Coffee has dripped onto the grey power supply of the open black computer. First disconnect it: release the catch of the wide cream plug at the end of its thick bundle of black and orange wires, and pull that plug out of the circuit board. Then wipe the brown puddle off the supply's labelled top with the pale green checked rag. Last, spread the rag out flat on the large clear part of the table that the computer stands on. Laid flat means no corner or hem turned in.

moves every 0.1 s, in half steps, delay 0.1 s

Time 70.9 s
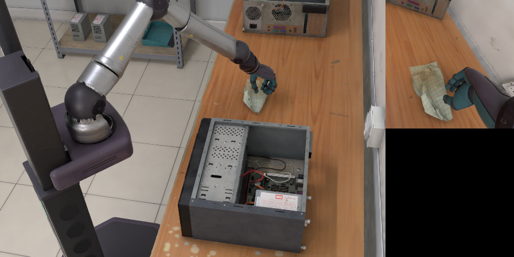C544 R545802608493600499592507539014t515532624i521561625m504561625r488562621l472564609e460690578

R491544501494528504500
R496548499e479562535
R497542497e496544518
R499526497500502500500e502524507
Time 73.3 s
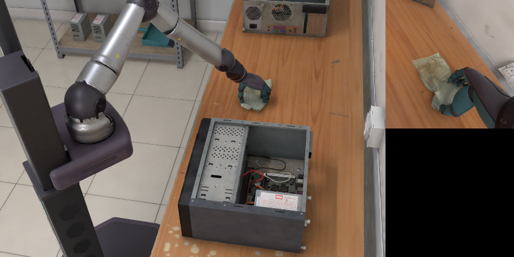C544 R538811608498600499597502523067t515508624i521588626m504591625r488587621l472589609e451697588

R487502494t500493500i499507500m500510500r500507500l500507497
R487502494i499506500
R489502494t500493500i499509499m500509499r500507500l500506497
R489502494i500507499l500503499
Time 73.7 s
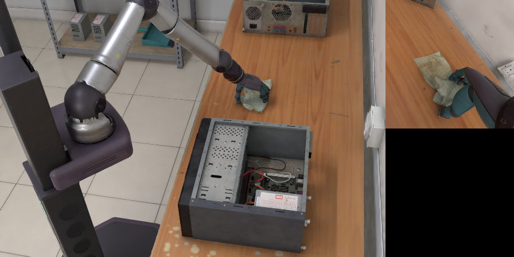C544 R536811607499600500597501523083t515500624i521596626m504601625r487594622l472595607e451695587

R489502494t500493500i500509499m500507500r500507500l500503499
R487500495i500507499l500503499
R487502495500500500500t501494499i500508498m500506501r500507500l500506497
R487502494i500501500
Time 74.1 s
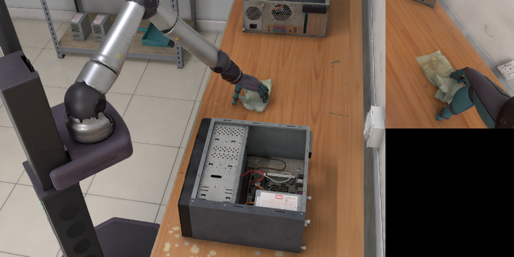C544 R535811607499600500597501523096t514493624i521606624m504608624r487601622l472599605e451694586

R489504494t500494497i500501499m500506498r500507499l500504497
R489506494t500495498l500504497
R489506494500498500500t500493497i501506497m501505497r500507497l500507496
R487506494t500494497i501506496m501504497l499508495
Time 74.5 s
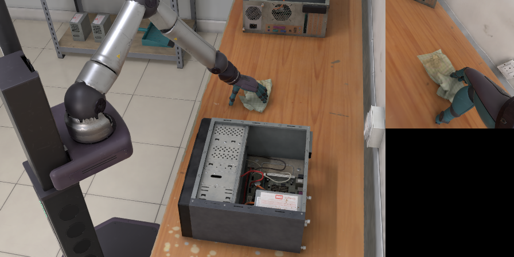C544 R533812606500600500597501523096t515486622i520607624m504615623r487609621l473603603e452692585

R487506494t500493496i501510493m500503497r500507495l499507495
R487506495502500501500t500495497i501509492m500500498l500504497
R489506496t500496498i501510490m499502497r500506495l500505496
R489506494t498495497i500507494m500502497r500505497l500505496
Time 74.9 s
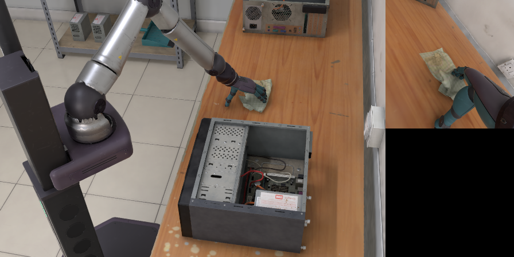C544 R531813606500600500597500524096t515479618i521616617m504619619r487616616l473609599e454690582

R487506494500500500500t499492495i500506497m500506495r500507495l499508493
R487508494t504493496i499502500m500505495l499507494
R489506494t501495496m500504496l499506494
Rt500498498m500501499
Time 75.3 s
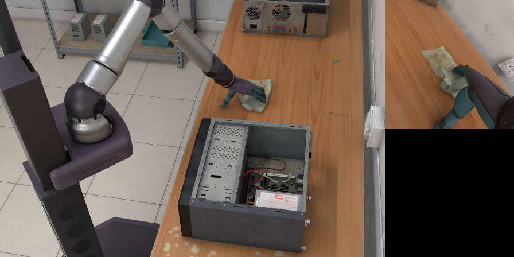C544 R529814605500600500597500524096t516471614i521623612m504624613r487623611l472617592e456689580

Rm500499501
hold
Rm500498502
Rm500498502
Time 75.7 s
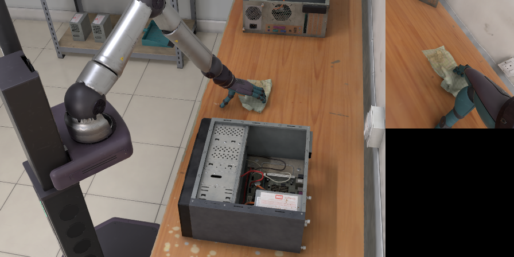C544 R528815605500600500597500524096t515470612i521623613m504625613r487624610l471619590e457689580

R499490497m500497502
R499464497
R508438494500502500500t500505504i500490507m500489507r500491507l501494506
R528420486501504496500t500511507i500488508m500488508r500488508l501492508
